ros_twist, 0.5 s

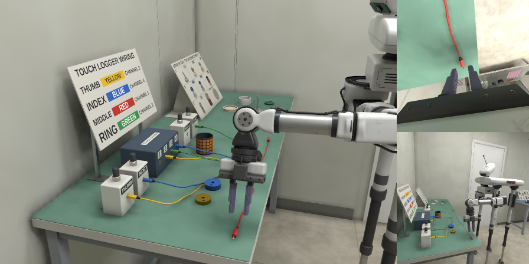R 545 459 63, -1 36 -93, -100 0 1, 26. Base. Camera 398 1232 563, 29 -89 -35, -95 -31 -1

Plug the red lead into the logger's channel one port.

twist: {linear: {x: 0.004, y: 0.029, z: -0.079}, angular: {x: 0.00, y: 0.00, z: 0.02}}
gripper: {position: 0.026}
cmd_vel: {linear: {x: 0.000, y: 0.000}, angular: {z: 0.000}}
